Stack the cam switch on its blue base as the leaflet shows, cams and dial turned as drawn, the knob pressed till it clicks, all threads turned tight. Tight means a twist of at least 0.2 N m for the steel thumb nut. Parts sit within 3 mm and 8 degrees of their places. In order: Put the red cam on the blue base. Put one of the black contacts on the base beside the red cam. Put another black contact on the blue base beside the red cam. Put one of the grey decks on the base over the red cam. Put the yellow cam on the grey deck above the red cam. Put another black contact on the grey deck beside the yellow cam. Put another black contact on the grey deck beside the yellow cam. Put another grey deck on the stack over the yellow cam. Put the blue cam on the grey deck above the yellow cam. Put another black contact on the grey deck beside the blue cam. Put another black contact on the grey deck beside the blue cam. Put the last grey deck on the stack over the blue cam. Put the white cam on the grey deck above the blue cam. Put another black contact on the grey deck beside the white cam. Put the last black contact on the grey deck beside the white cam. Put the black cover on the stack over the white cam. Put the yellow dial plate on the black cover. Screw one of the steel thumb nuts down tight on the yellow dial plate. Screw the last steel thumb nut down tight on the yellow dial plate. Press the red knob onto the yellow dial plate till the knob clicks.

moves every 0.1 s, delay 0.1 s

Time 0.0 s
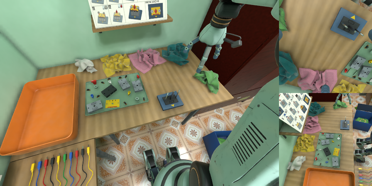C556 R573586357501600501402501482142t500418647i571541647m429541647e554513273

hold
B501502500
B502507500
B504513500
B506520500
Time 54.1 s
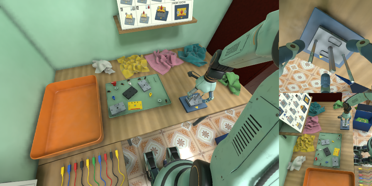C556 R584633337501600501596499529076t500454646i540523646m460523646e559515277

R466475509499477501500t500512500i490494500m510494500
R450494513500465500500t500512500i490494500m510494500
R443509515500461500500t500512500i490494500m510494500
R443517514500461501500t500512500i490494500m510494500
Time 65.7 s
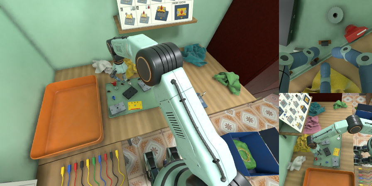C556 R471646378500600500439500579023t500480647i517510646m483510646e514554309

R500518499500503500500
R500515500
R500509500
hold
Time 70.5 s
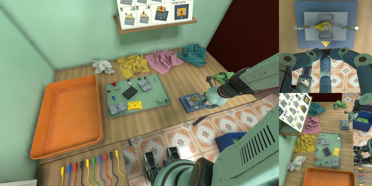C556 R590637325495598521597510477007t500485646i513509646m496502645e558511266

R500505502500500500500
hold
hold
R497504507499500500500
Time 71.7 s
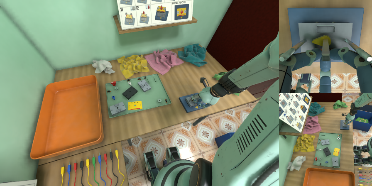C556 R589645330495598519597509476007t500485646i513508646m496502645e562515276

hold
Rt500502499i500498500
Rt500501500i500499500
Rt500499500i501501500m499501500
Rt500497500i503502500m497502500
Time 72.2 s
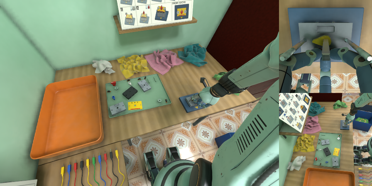C556 R589645330495598519597509476007t500485646i513508646m496502645e562515276

Rt500495500i505503500m495503500
Rt500494500i507504500m488507501
Rt500498500i506503501m489507502
Ri501500501m491505502
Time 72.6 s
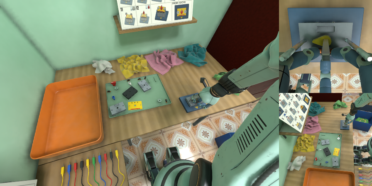C556 R589645330495598519597509476018t500479647i517511646m491505645e562515276

R500498500
R501490497
R502482493i499499500
R503478490
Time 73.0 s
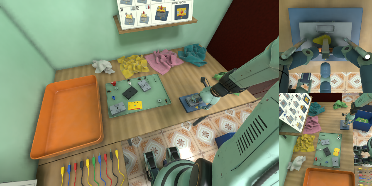C556 R589643330495598519597509476025t500479647i518511647m483510647e561514274

R503479490
R502488494
R500496498
hold
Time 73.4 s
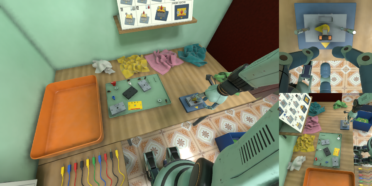C556 R591635326495598519597509476025t500479647i518511647m483510647e558511267

hold
R495500496500491498500t500498500i502501500m498501500
R490500492500481495500
R484499487500470493500
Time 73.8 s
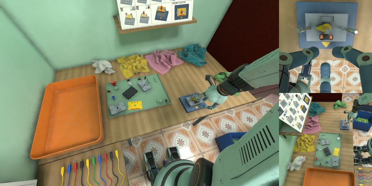C556 R589635325496598518598508482026t500479647i518511647m482510647e557510266

R479499483500459491500
R475499481499453490500
R475499480499451490500
R476500483498450490500
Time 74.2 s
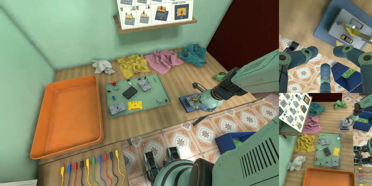C556 R581635319499599516593495538029t500477647i520512647m481511647e552508258

R477501489497450490500
R480502496497451491500
R483503501496451492500
R485504507496451492500
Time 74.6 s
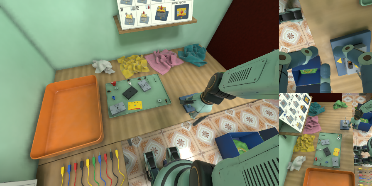C556 R571635314504599514538486591029t500477647i520512647m481511647e550507252

R486505513495450492500
R488505516495451492500
R489506517495450493500
R489506517494451493500
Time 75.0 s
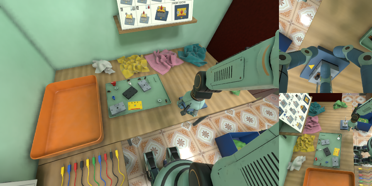C556 R565637318508599511462493592029t500477647i520512647m481511647e551508257

R489506518493451493500
R489506518493450494500
R489506517493450494500
R488506518492450494500
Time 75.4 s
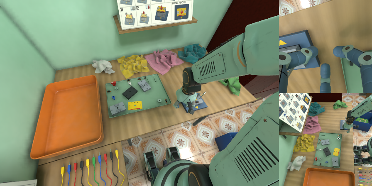C556 R560640326512599507409508540029t500477647i520512647m481511647e550511266

R488506518491451495500
R489506518491450495500
R489506517491451495500
R489506516490452496500
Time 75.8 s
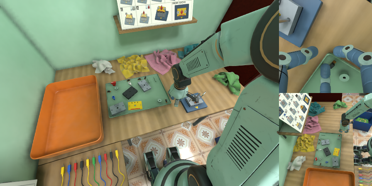C556 R555642334516599505408517465029t500477647i520512647m481511647e548514275

R490505516490455496500
R492504513492464497500
R494503509494475498500
R497502504497487500500
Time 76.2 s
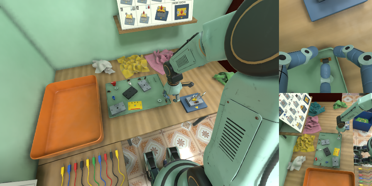C556 R551645340520598502450512414029t500477647i520512647m481511647e546518283

hold
hold
hold
R500507498
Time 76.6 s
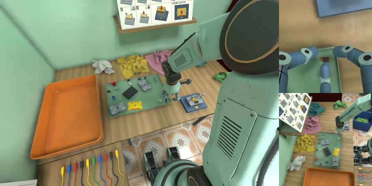C556 R550645342520598502461510409029t500477647i520512647m481511647e545519284

R500514495
R500514496501500499500
R500511498
R500507500500500500500
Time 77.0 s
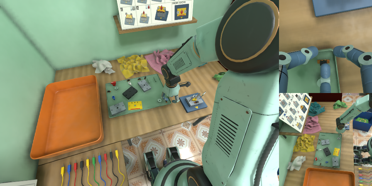C556 R550650340521598502460511409029t500477647i520512647m481511647e545520286

R500502501
R499501504m498502501
R499501509m497502501
R498501511
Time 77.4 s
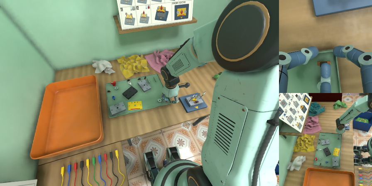C556 R550651341521598502460511409027t500477647i520512647m483511646e545521288

R498501511m496501502
R498500512m495501502
R498500511
Rm495501502
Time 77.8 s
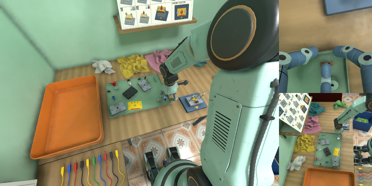C556 R549651346521598502460511409028t500477647i520512647m482511646e544523290

R500500502
R498494500500501501500
R495489500500501502500m496501501
R489490500500503505500m500500499
